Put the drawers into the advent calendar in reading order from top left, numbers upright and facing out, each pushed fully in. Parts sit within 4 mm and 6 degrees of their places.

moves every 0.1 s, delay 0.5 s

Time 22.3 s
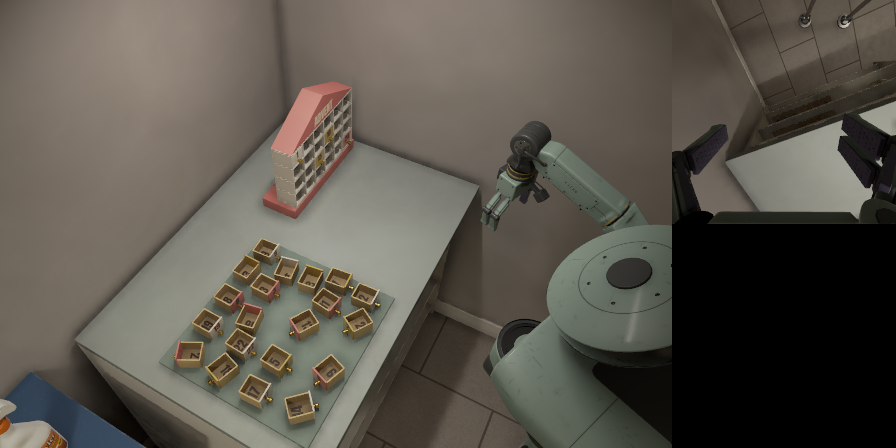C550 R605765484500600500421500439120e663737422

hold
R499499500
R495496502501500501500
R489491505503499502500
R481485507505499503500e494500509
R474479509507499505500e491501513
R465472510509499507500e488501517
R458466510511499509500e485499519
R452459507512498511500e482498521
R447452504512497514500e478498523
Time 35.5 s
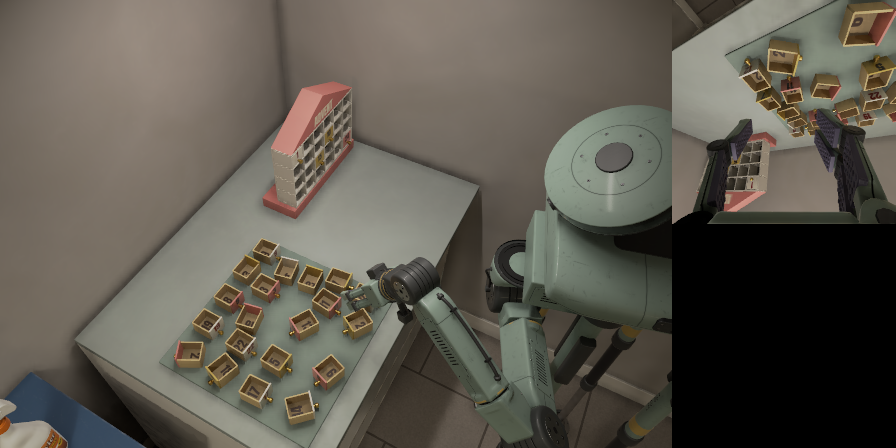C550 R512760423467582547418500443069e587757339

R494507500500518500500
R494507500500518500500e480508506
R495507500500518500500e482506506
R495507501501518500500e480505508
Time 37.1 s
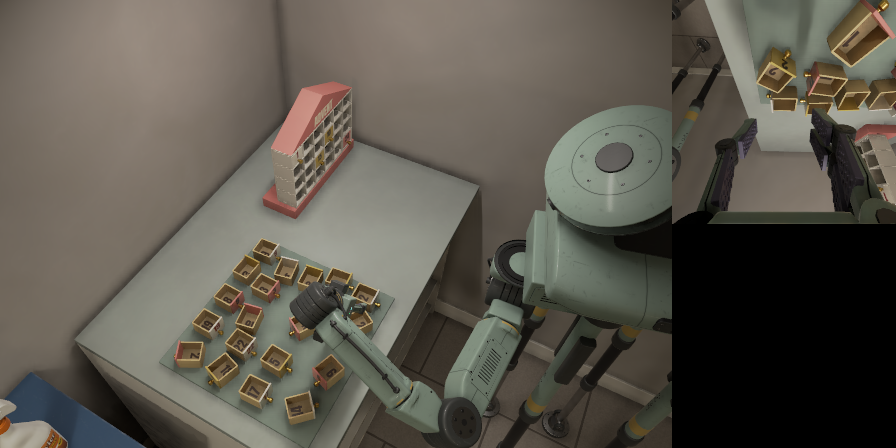C550 R502773423529580553412500548063e552771351

R495506498500517500500e492470511
R494507500501516500500e490482512
R496505499500512500500e493481510
R498502500500507501500e497487506
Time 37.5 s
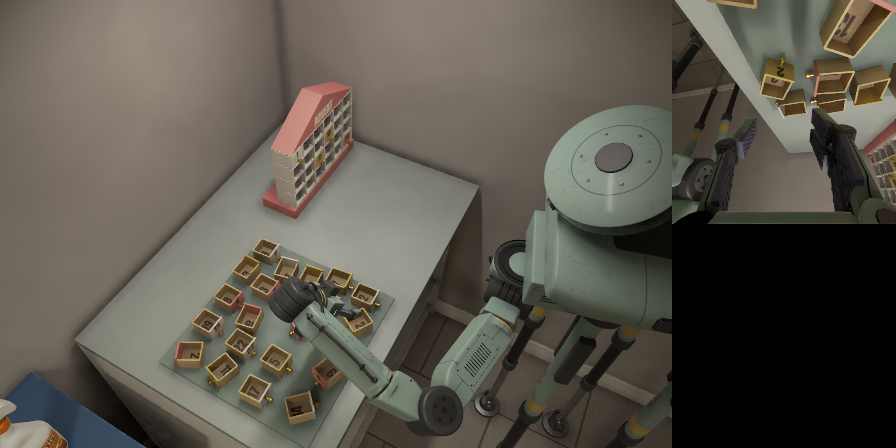C550 R499776423545579541432500573063e544762357

hold
hold
hold
R502509499e503496498
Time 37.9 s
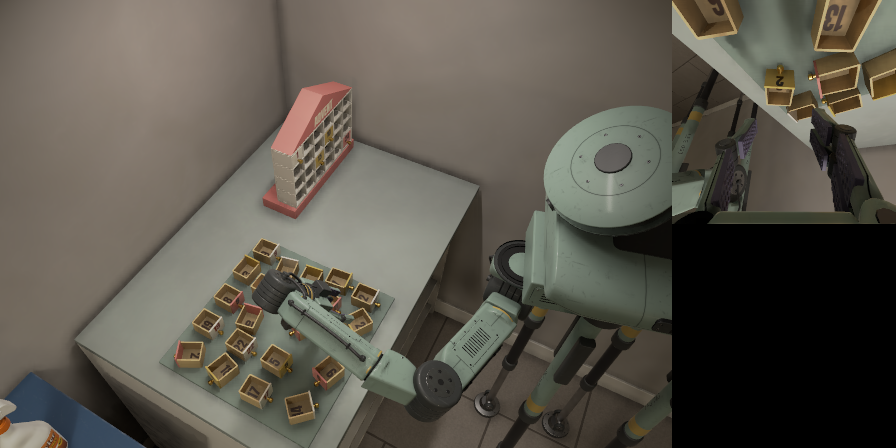C550 R497779423554579531450500587063e541752361

R504520499e507495495
R505525498e507500494
R504523498e505507494
R502514499
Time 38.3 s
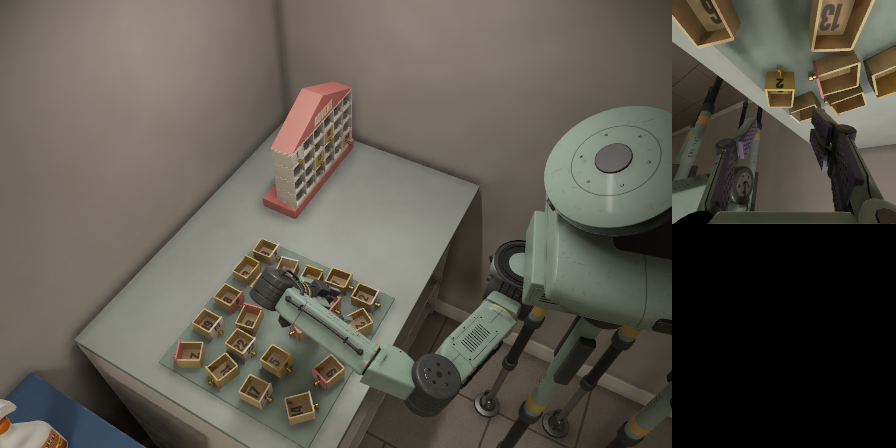C550 R497779423554579530452500588063e541750362

R501505500
R500500500
hold
R500502500
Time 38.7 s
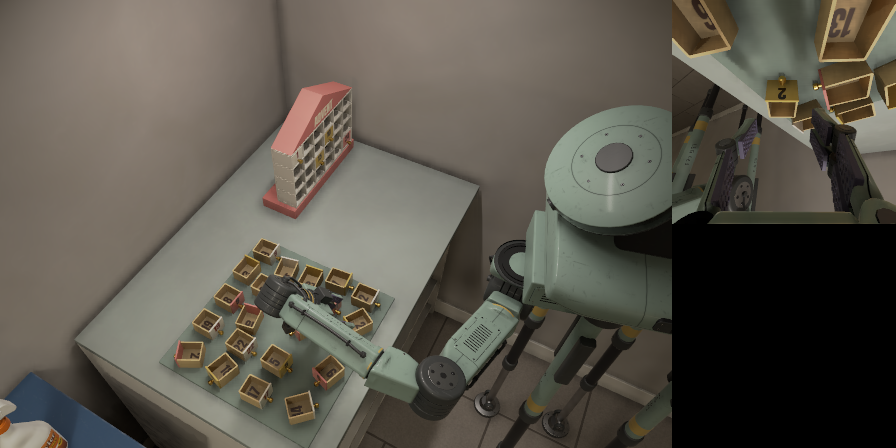C550 R499788422554579530452500588063e544750360

R502514501
R503527502e501513496
R504533502e501515496
R504530502e502513496
R502518501
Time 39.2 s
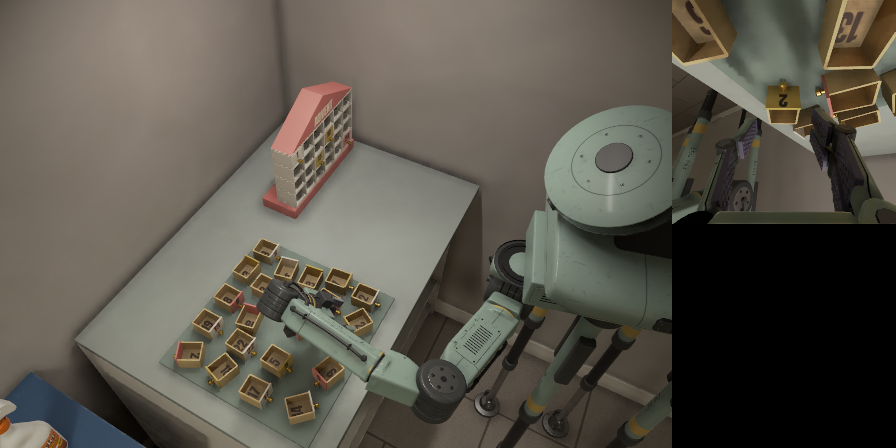C550 R499789422553579530452500588064e544751359

hold
R500500500
hold
R500500500500500500476
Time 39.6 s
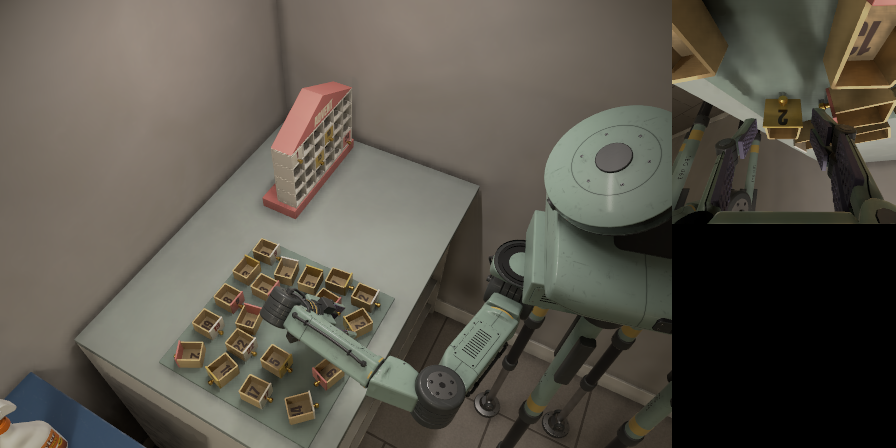C550 R500800423554579530452500588063e544757357

hold
hold
hold
hold
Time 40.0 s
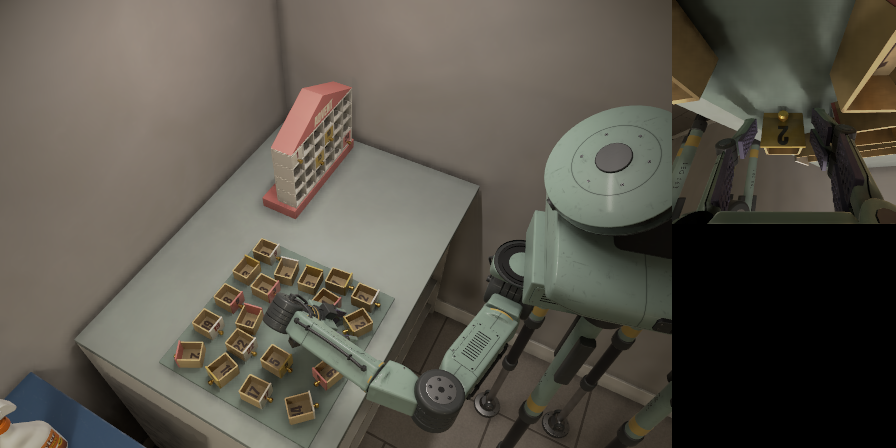C550 R501803423553579530452500588063e545758357

hold
hold
hold
R500497500
